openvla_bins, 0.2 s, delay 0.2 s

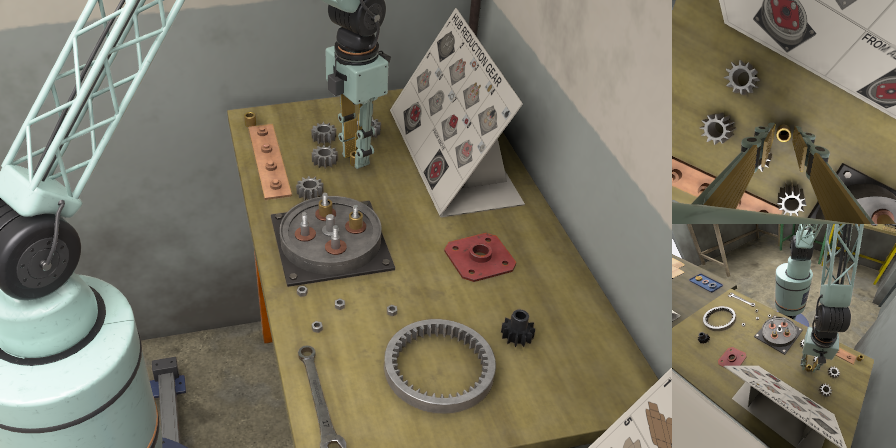R 44 -160 1882, 1 76 65, 53 55 -65, 37. Camera 1938, -1 -76 -65

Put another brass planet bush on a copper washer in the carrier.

128 128 128 128 128 128 33
